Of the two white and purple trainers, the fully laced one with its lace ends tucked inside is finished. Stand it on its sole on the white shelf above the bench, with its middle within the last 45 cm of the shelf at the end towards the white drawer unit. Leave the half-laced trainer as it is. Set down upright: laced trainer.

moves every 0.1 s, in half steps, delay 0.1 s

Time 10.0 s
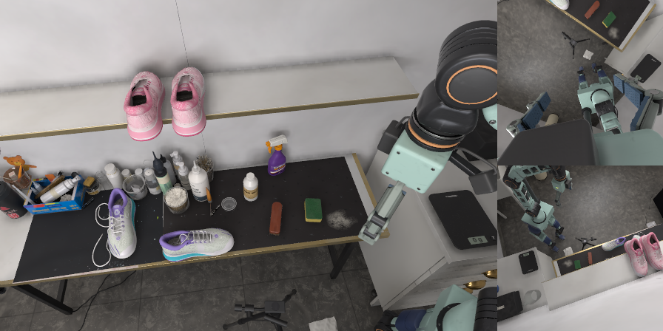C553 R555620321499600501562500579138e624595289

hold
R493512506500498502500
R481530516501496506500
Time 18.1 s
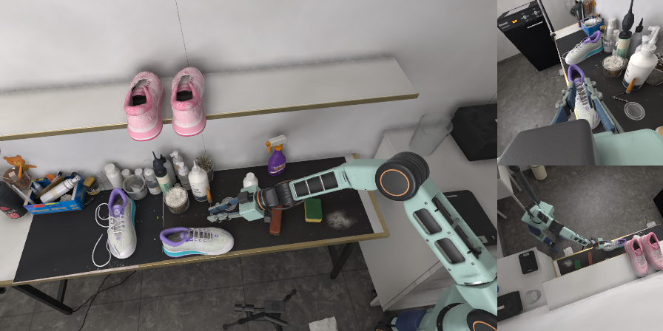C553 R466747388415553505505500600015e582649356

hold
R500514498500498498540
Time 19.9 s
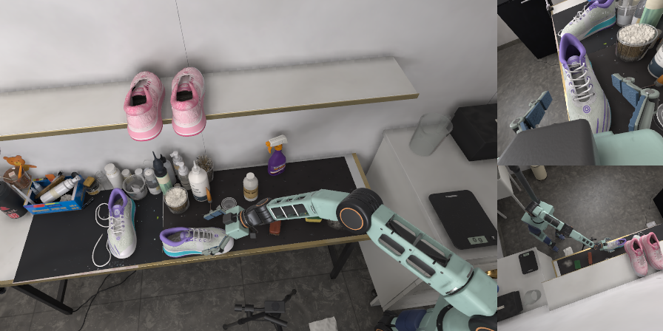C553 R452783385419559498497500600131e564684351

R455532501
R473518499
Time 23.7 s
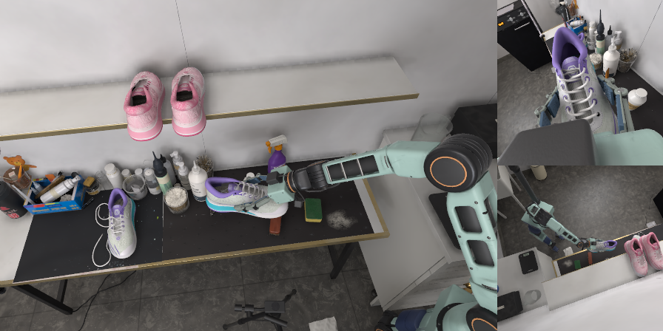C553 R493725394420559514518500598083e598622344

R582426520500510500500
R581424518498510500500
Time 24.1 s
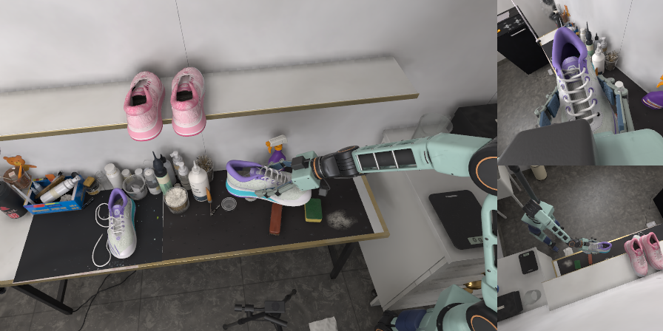C553 R509711397422559519524499597083e609610333

R584426519500510502500
R584424519500510502500
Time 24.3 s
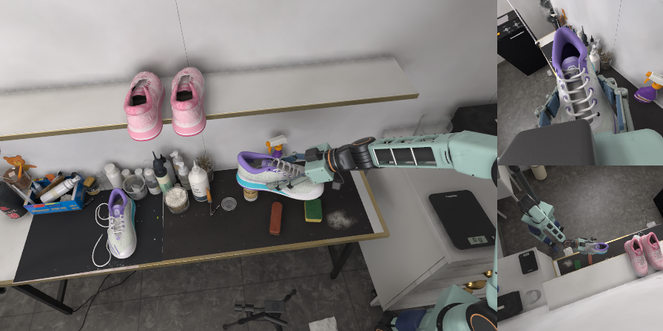C553 R520701399422559522527500596083e613605327

R584424519500508500500
R582426520500508500500
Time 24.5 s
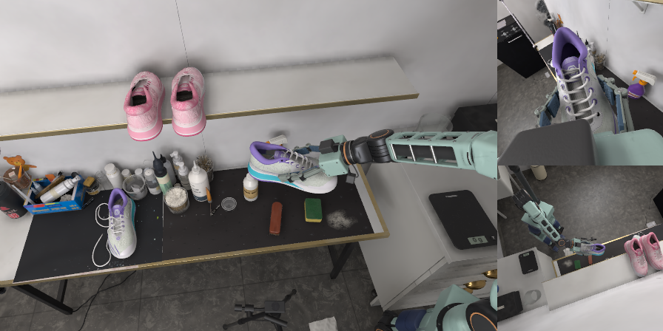C553 R529694401423558525531500595083e618602320

R582426520500510500500
R582424520500510500500
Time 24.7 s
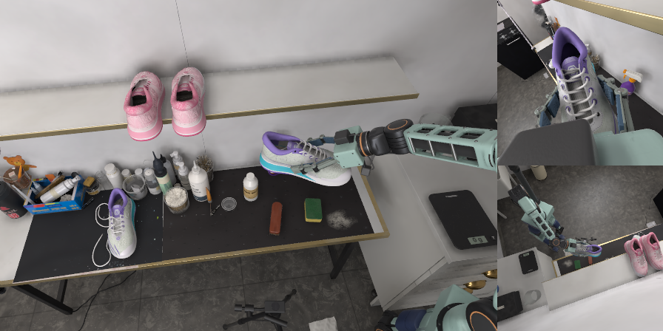C553 R538686402424559528534500594083e621599314

R575420519500508500500
R568412523500508500500
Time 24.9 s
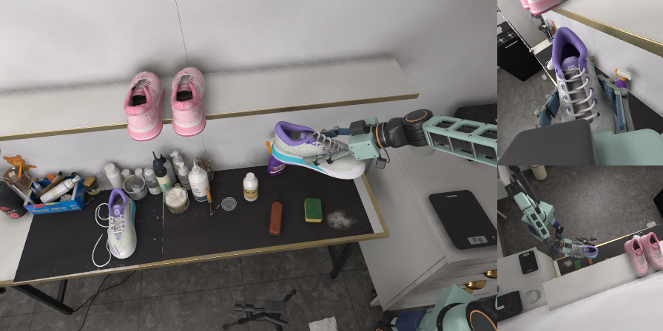C553 R546678404425559530537499593083e624597308

R552406524498506500500
R538400525
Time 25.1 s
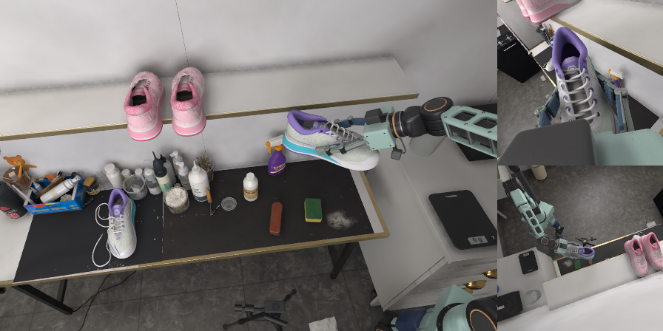C553 R554669406426559532540499592083e626596304

R521412522500502502500
R508428517502502502500
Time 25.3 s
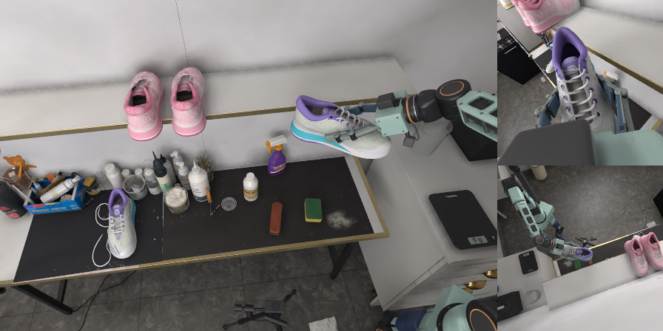C553 R558659408426559533541500591083e626596302

R502458508
hold
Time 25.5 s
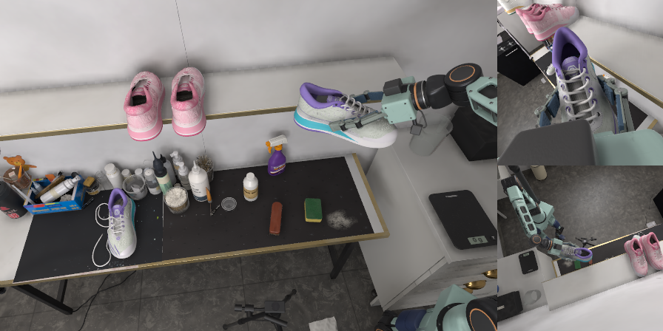C553 R559651410427559533541500591083e627596301

hold
hold
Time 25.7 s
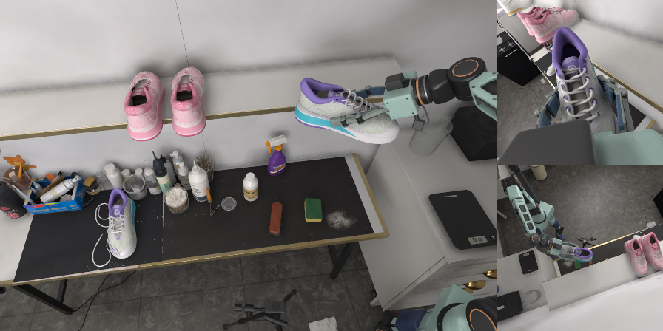C553 R559649410427559534542500591083e627596301

R495498526
R493500553
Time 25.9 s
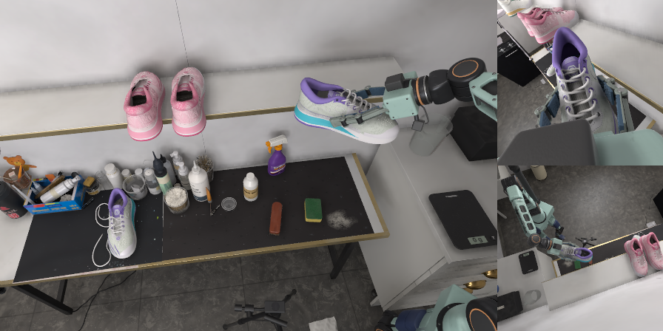C553 R559649411426559534542500591083e627596301

R490502580
R487500593
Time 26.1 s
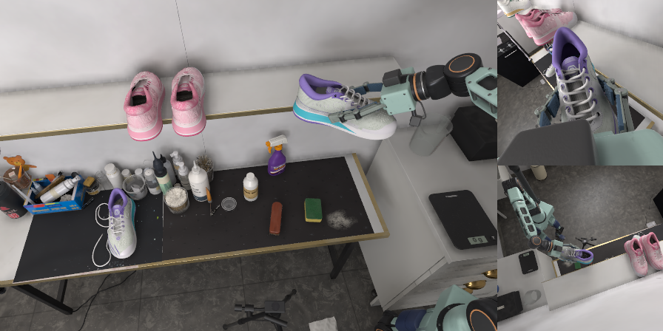C553 R558649416427559534541500591083e626597307

R487498595
R485500595500502502500
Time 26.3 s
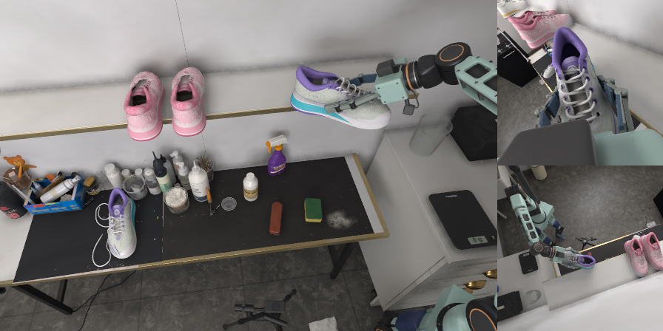C553 R557649426427559533541500591083e624600316

R485500597
R486500599
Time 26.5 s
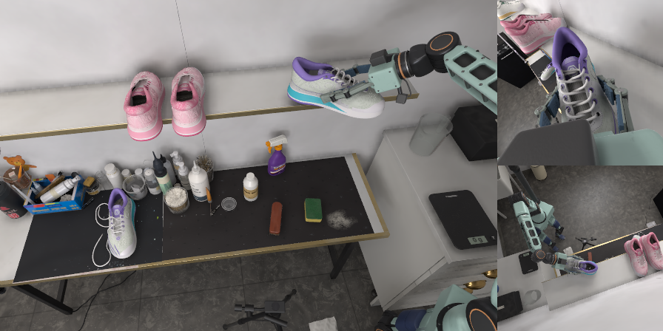C553 R556649434427559533541500591083e622604327

R488498599
R489500592
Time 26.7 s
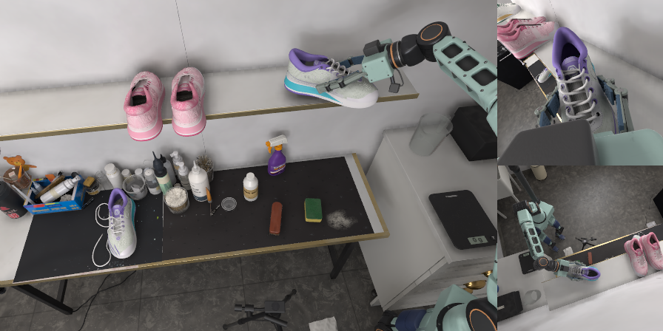C553 R554650447427560533541501591083e620610337

R490512571
R494526548
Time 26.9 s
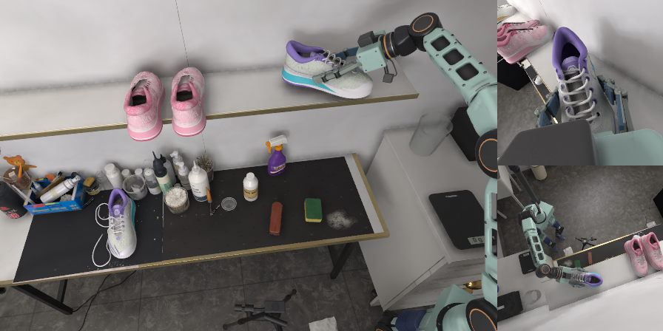C553 R553650457427560533541501591083e618619348

R497526523502502502500
R499522506
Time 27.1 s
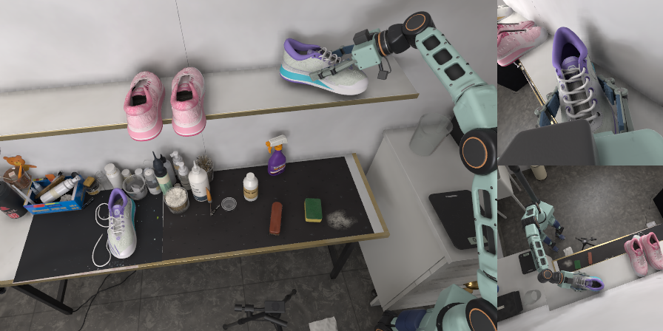C553 R552654463426559533541501591083e617625354

R500512498
hold
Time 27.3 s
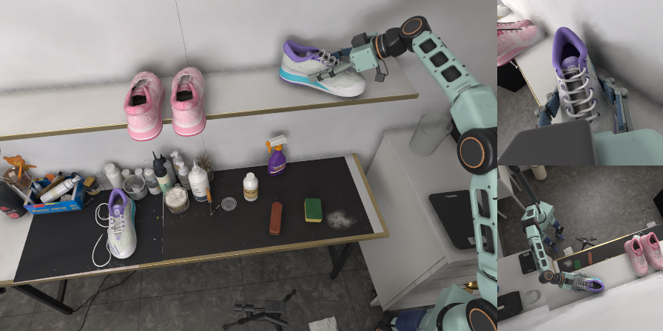C553 R552657464427559534542500591083e617625354

hold
hold
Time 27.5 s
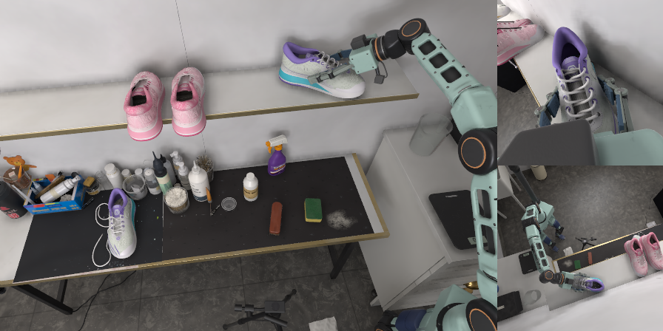C553 R552657464427559534542500591083e617625354

hold
R500500500
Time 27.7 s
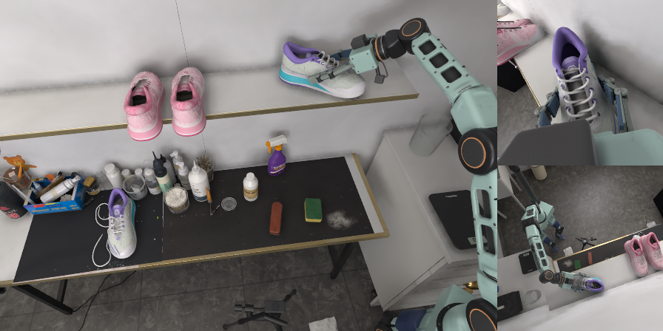C553 R552657464427559534542500591083e617625354

R500504500500500500540
R500504500500500500540
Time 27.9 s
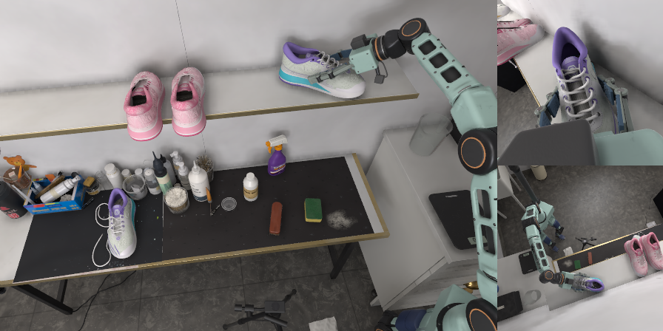C553 R552657464427559534542500591083e617625354

R502502500500500500540
R502500500500500500537
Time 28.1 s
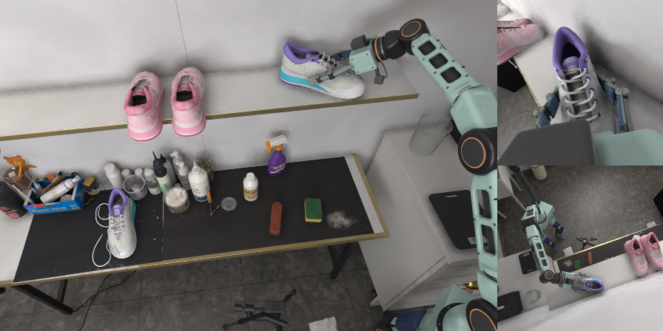C553 R552658464427559534542500591090e617625354

hold
hold
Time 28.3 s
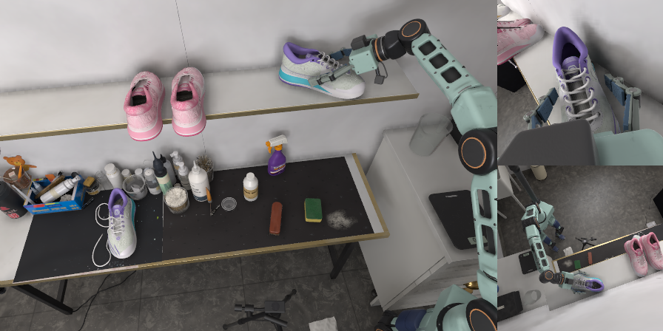C553 R552658464427559534542500591115e617625354

R502498500
R519482492
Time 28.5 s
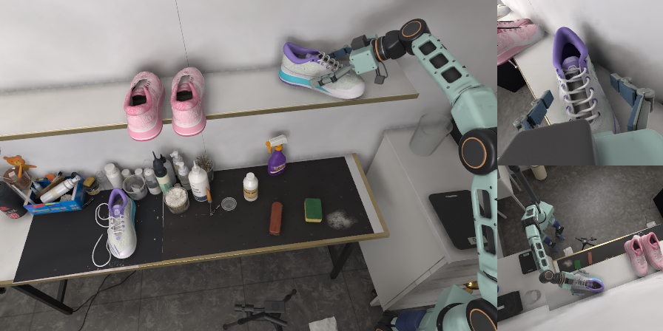C553 R552658464427559534542500591127e617625354

R538460484
R556438474
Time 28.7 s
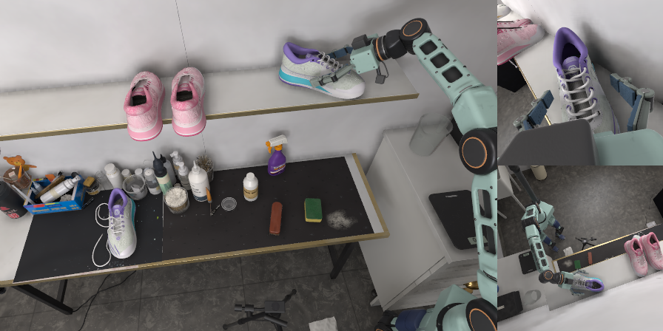C553 R554656463427559534542500591127e618624353

R565428470
R569426469
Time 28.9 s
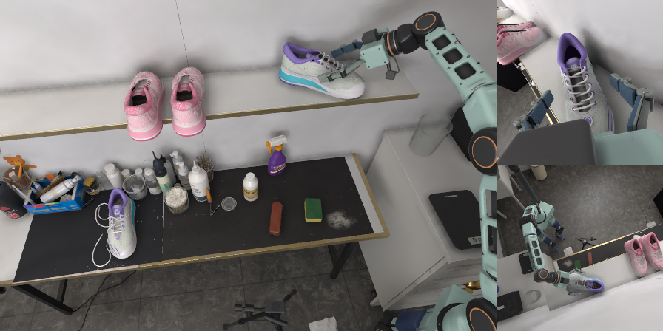C553 R558652462426559534542500591127e621620350

R567426470
R558436474
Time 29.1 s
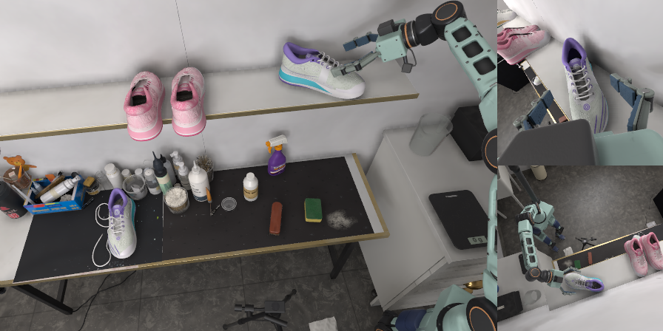C553 R567642457427559534542500591127e624617347

R547448480
R526470488
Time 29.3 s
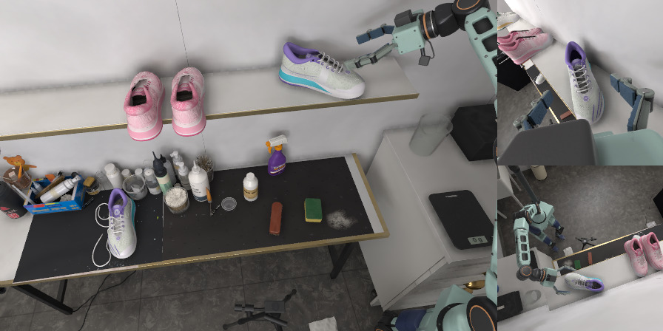C553 R574634454427559534542500591127e627615345

R509490496
hold
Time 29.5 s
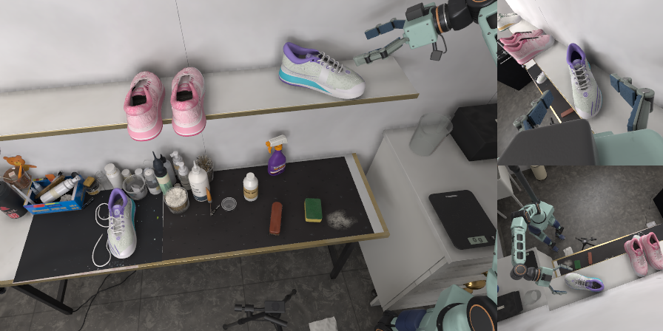C553 R577630452427559534542500591127e628615345

hold
hold
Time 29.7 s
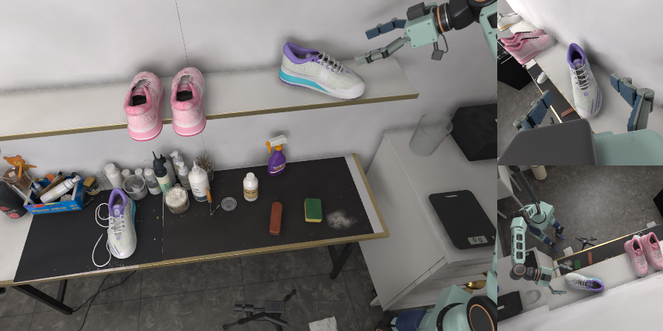C553 R577630452427559534542500591127e628615345

hold
hold
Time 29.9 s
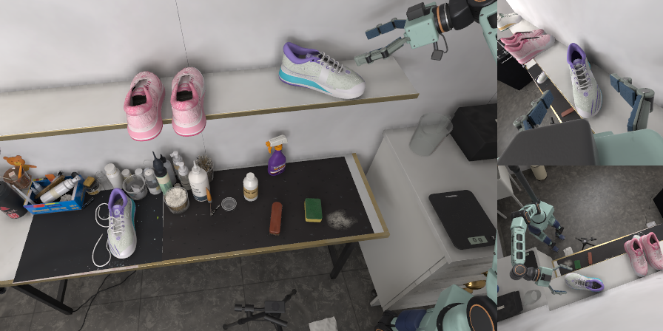C553 R577630452427559534542500591127e628615345

hold
hold
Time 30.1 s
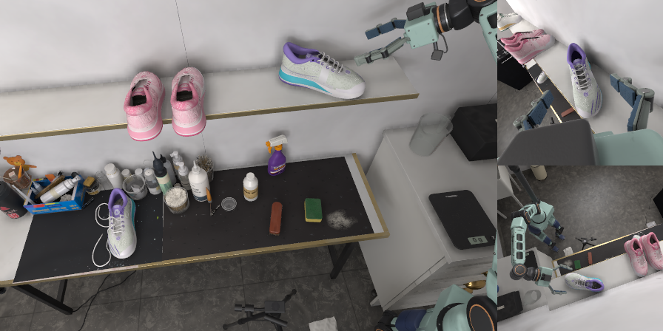C553 R577630452427559534542500591127e628615345

hold
hold
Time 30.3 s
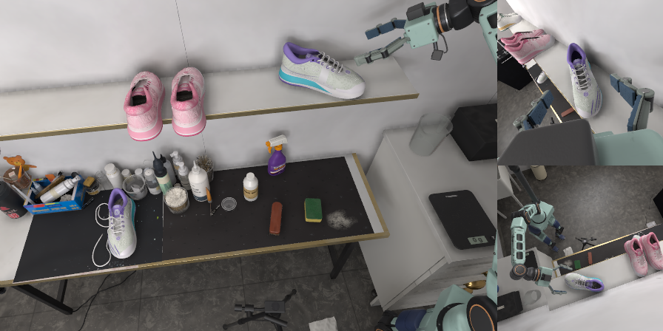C553 R577630452427559534542500591127e628615345

hold
hold
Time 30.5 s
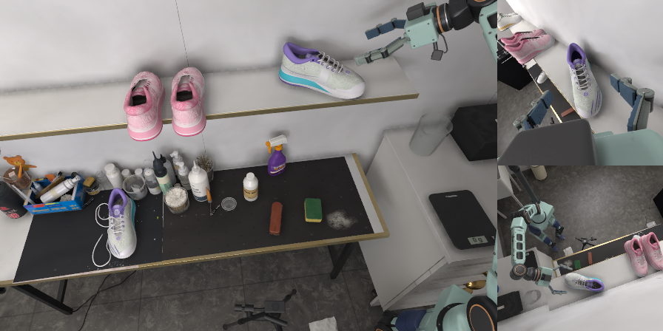C553 R577630452427559534542500591127e628615345

done
